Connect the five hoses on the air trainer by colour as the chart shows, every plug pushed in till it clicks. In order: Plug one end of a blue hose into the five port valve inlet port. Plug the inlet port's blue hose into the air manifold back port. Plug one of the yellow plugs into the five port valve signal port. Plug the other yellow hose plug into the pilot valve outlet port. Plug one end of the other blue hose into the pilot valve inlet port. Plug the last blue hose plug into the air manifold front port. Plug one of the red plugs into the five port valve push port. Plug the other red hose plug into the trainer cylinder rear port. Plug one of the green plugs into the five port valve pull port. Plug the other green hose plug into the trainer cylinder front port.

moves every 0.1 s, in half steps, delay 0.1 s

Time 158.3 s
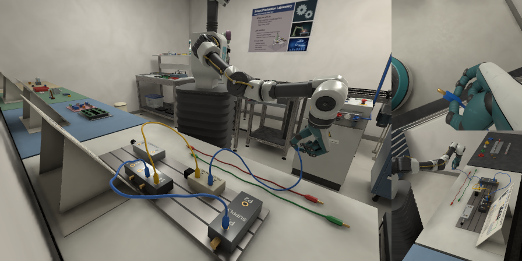C522 R590573386452583529587549504001t520534606i521557608m506545563r490543555l478542551e548525435

R454496457475524517500
R454496457473524516500
R454494457472524513500
R453494459472522513500
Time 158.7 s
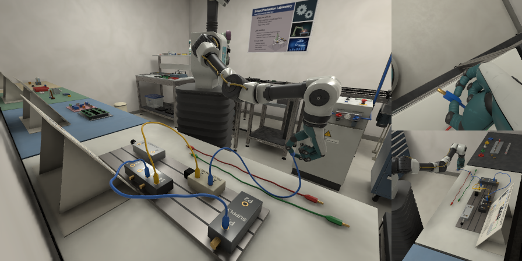C522 R581573376447582523580557480001t520534606i521557608m506545563r490543555l478542551e542527434

R451492458472524513500
R453494459470524513500
R453494459471524511500
R453492459471524511500
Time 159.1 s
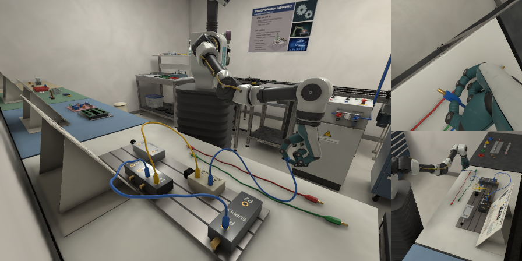C522 R571573367443581516569557457001t520534606i521557608m506545563r490543555l478542551e537530433

R451492458470524508500
R451494458468522507500
R449492457468522507500
R449492459469522505500
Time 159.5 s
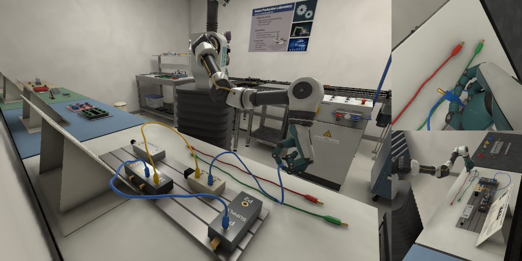C522 R562572357441580509557550435001t520534606i521557608m506545563r490543555l478542551e531532433

R447490458469522505500
R448490460468520507500
R448490460466520506500
R447490462466520506500t503514493i501486491r500500501
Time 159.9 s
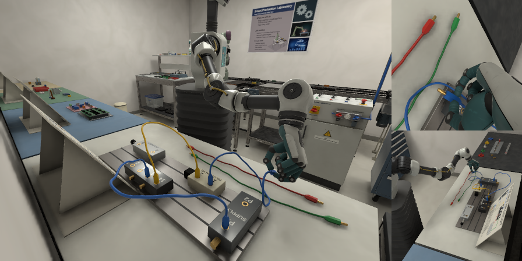C522 R551571348438579501544536418001t520534606i521557608m506545563r490543555l478542551e524533432

R444488463467520505500t503513493i501487491
R443488465467520505500i502488492
R443486465465518504500i503489493
R447488471467518505500t501514492i503488493
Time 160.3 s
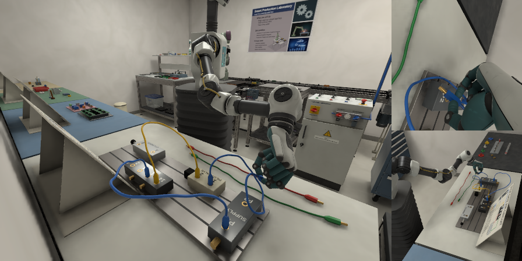C522 R540569340435576493531517406002t522534607i518556608m506545563r490543556l478542551e518534432

R454490476472516504500t500513493i502489494
R464492483479512503500
R477494492488506501500
hold
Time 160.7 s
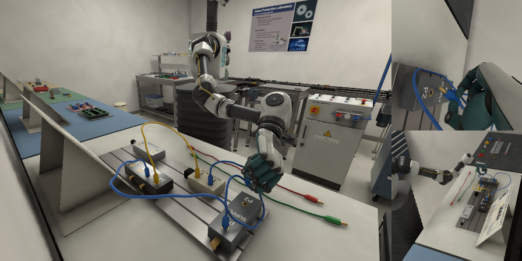C522 R532568335432572486521501402002t522534607i519556608m506545563r490543556l478542551e514534432

R498496504497500501500
hold
hold
hold
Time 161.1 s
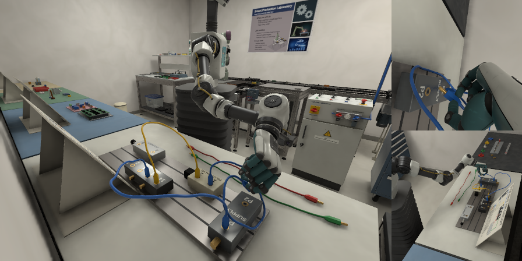C522 R531568334432572485521500402002t522534607i519556608m506545563r490543556l478542551e514535432

hold
hold
R501496503
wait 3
R480508500
R464518497501500498500
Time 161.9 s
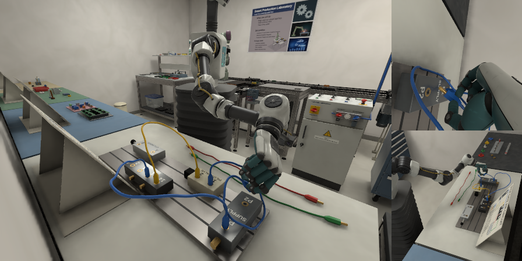C522 R531568334432572485521500402002t522534607i519556608m506545563r490543556l478542551e513535432

R460528497
R472526498
R486522502t499513493i502489493
R497510503
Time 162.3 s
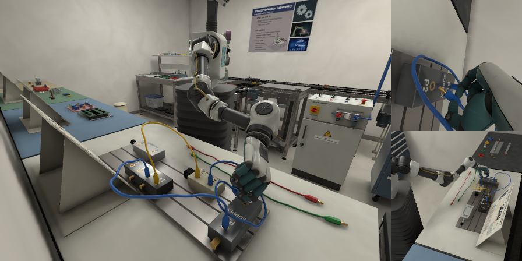C522 R525574333433572486521500402002t521534607i519556608m506545563r490543556l478542551e509535432

R501504503
R501502503
hold
Rt501516491i501486491
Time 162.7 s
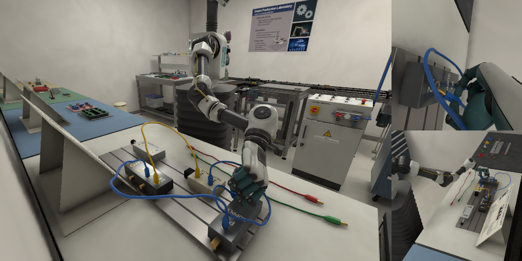C522 R524575333432572485521500402002t520534607i520556608m506545563r490543556l478542551e510535433

Rt501518489i502483489
Rt502521487i503481487
Rt502523485i504479485
Rt503525482i505478482
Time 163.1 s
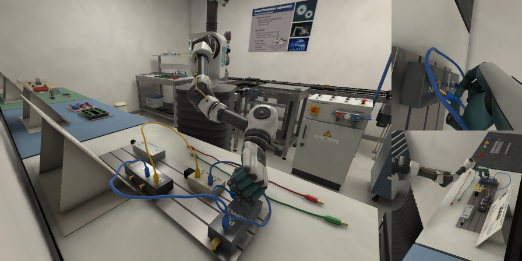C522 R525576333433572485521500402002t519534607i518556608m506545563r490543556l478542551e510535433

Rt503526481i506477481
R501498503500500504500
R506500501499500513500
R511502501496500518500
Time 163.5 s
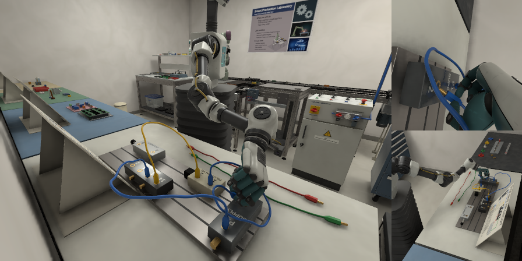C522 R525576333431571485521500402001t519534607i518556608m506545563r490543556l478542551e512536433

R514504502496500518500
R514504504496500518500
R515506505496500518500
R513506506497500516500
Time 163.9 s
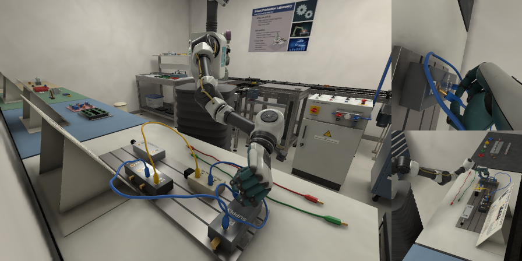C522 R526575333423562484521500402001t519534607i518557608m506545563r490543556l478542551e520537434

R513508506
R510508507
hold
R508506506
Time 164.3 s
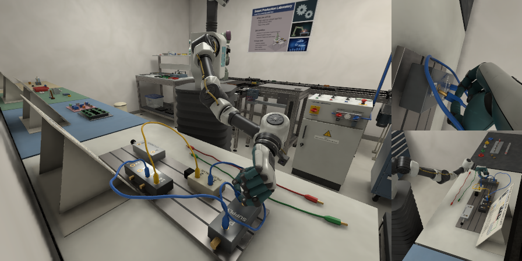C522 R527574333420557483521500402001t518535607i518557609m506545563r490543556l478542551e523537434

hold
hold
hold
Rt504523484i505478483
R508506506t504521486i505480485
